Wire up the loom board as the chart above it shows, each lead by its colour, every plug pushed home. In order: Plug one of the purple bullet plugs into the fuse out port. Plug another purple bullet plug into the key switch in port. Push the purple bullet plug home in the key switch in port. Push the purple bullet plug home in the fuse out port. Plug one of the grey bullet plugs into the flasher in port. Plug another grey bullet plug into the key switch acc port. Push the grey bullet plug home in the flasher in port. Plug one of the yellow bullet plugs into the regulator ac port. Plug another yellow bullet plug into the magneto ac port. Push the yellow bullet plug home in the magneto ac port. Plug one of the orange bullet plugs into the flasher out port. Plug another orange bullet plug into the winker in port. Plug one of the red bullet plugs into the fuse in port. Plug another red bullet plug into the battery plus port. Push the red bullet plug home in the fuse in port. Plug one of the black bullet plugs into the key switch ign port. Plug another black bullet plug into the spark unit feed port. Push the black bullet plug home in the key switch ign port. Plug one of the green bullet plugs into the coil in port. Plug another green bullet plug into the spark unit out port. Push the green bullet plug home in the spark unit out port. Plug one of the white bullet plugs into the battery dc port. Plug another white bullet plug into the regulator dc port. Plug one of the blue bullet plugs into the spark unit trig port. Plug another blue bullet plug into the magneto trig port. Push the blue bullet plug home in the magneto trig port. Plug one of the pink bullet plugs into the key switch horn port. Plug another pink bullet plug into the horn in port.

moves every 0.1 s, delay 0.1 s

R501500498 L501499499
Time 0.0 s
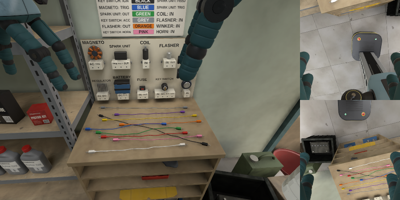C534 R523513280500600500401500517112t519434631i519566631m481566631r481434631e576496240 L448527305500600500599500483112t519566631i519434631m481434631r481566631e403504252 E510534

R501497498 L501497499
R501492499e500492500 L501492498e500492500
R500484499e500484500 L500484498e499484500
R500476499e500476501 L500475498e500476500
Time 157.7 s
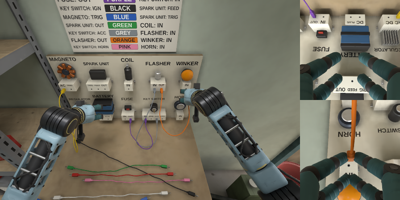C541 R540602372499556583400500499006t518491631i519512631m481505629r481495630e582607273 L438610355500561579400500500024t519520631i519480631m481481631r481519631e411616252 E500541

L500500499
hold
R501499499
R502499499
hold
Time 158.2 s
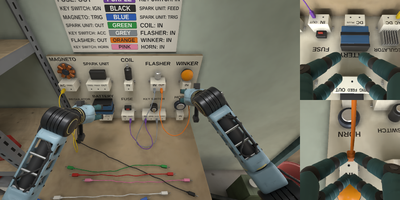C541 R540602372499556583400500499006t518491631i519512631m481505629r481495630e582607273 L438610355500561579400500499024t519520631i519480631m481481631r481519631e411616252 E500541

hold
hold
R501498504508494499500
R502497510514489498500
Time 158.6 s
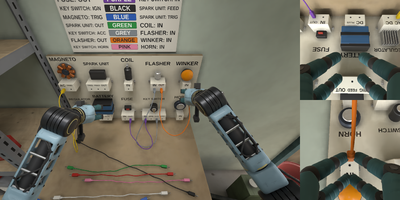C541 R541602372499556583400500499006t518491631i519512631m481505629r481495630e582607273 L438610355500561579400500499024t519520631i519480631m481481631r481519631e411616252 E500541

R503497513513490498500
R502498513t500522488i500466478m500473481r500528480
R500499511t500525485i500462473m500469476r500533475
R499500509t500520489i500468480m500475483r500526482
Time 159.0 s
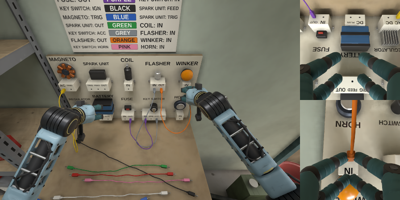C541 R541601377492545589401503489005t518491631i519512631m481505629r481495630e585607270 L438610356500561579400500499024t519520631i519480631m481481631r481519631e410616252 E500541

R499499506t500518491i500471483m500478486r500523485
R500499505501500500500
R500498505504501501500
R501497505507502501500
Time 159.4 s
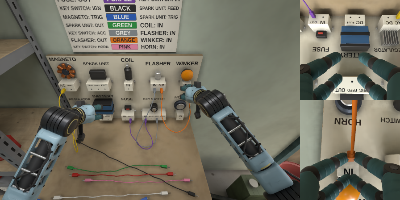C541 R541601380491544589401503489005t518491631i519513631m481505629r481495630e585606272 L438610355500561579400500499024t519520631i519480631m481481631r481519631e411616252 E500541

R501498505507502501500t500521488i500466478m500473481r500528480
R500499505t500525486i500462473m500469476r500533475
Rt500521488i500466478m500473481r500528480
Rt500524486i500462473m500469476r500532475
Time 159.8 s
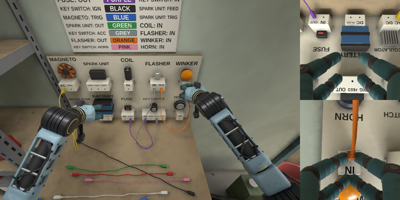C541 R541600381492539592400502491005t518491631i519512631m481504629r481495630e584607271 L438610356499561579400500499024t519520631i519480631m481481631r481519631e411616253 E500541

Rt500528483i500458467m500465471r500536470
Rt500531479i500455461m500462465r500539464
Rt500534475i500452453m500458457r500543456
R500499504505503501500t500534474r500543455
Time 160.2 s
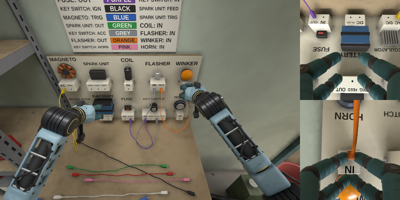C541 R541600381493538592400502491005t519491631i519512631m481504629r481495630e584607271 L438610356500561579400500499024t519520631i519480631m481481631r481519631e411616253 E500541

R501498505509506502500
R501499507511506503500t500534475i500451452
R501499508510505502500
R501500510507503501500
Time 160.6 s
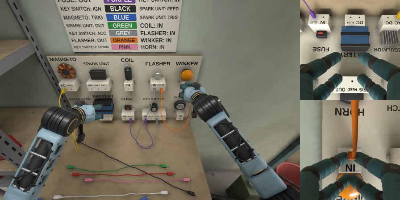C541 R541600382496532595400501496004t519492630i519512631m481504629r481495630e582610270 L438610356500561579400500499024t519520631i519480631m481481631r481519631e411616253 E500541

R501501513
R501502513
R501502510501501500500
R501502509t499534474i500451454
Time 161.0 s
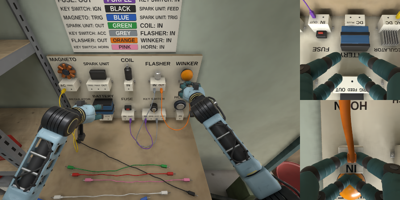C541 R541600385498527596400500498004t519492630i519512631m481504629r481495630e579610270 L438610356500561579400500499024t519520631i519480631m481481631r481519631e411616253 E500541

hold
hold
hold
R500501506t500531478i500454460m500461463r500541461 L497509496499493500500
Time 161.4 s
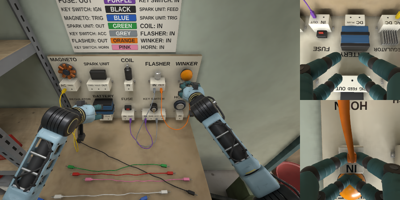C541 R541600386498527596400500498004t519492630i519513631m481504629r481495630e579610272 L438610356500561579400500499024t519520631i519480631m481481631r481519631e411616254 E500541

R500500503t500516492i500474487m500479487r500522486 L493517488499485500500
R500500502501500500500t500499500i500501500m500501500r500499500 L489526478499475500500
R500500500t500498500i500503500m500503500r500497500 L486531471500468500500
R500499499t500496500i500504500m500504500r500496500 L484535465500463500500
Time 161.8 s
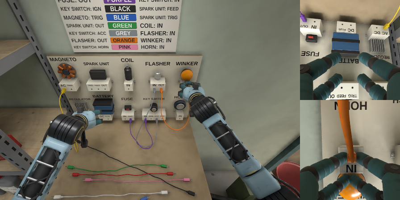C541 R541600385498527596400500498008t519490630i519514631m481506630r481493630e579610270 L435616350484562577402500480024t519520631i519480631m481481631r481519631e413618249 E500541

R499497495499500500500t500491500i500508499m500510500r500490500 L483537463500462500500
R500490484494500500500t499490500m500511501r500487500 L483537461500461500500
R500482471487501500500t499493501i500502500r500489501 L483536461500461501500
R498479454479502500500t500498501m500506501r500495501 L483536461500461501500
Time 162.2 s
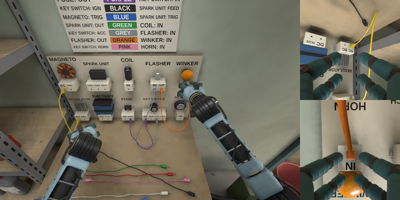C541 R541598382498530595400500498024t519481630i519521631m481515630r481484630e580610269 L428629337452562562421501439024t519520631i519480631m481481631r481519631e422623239 E500541

R495483440475505501500 L483537462500462501500
R489502433479511501500t500501500 L483537463499462500500
R485523433486516501500 L483538464499462499500
R481539435492521501500 L484539468499462496500e537501502
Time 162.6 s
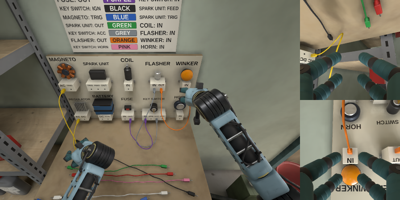C541 R539595362505553585400499506023t519480631i519520631m481519631r481480631e581609271 L421642324429562535456500410024t519520631i519480631m481481631r481519631e431625236 E500541

R480546437496523501500e476525470 L486540473498464493500e540500506
R479548439497524501500 L492535482498471490500e533498510
R479550441498524501500 L496528490498480489500e521498512
R477555446498526501500e464520468 L498516496499489492500
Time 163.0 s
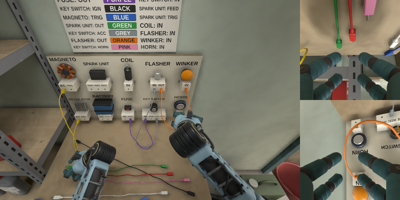C541 R533612340526557578405499533023t518481631i519520631m481519631r481481631e574617261 L417655315427568504495500400024t519520631i519480631m481481631r481519631e443626237 E500541

R475559451498528501500e457517470 L499507499
R472564458497530501500
R472566465497531502500
R474568471496532504500
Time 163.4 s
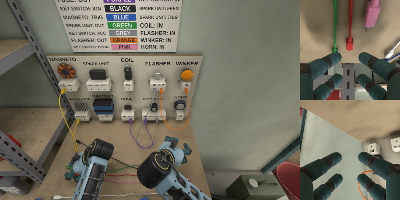C541 R525633324550560563422499562023t518481631i519520631m481519631r481481631e561623251 L417658315431572499502500400024t519520631i519480631m481481631r481519631e446625239 E500541

R478566476494531506500e454496495
R486554484493524509500e471495504
R495538491493516510500e488496509
R500520497495508508500e498498507
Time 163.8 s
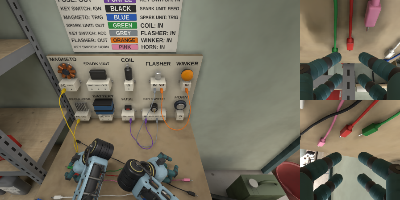C541 R519655316563567539448500585023t518481631i519520631m481519631r481481631e545623248 L417658315431572499501500400024t519520631i519480631m481481631r481519631e446625239 E500541

R502508499497504505500
hold
hold
hold
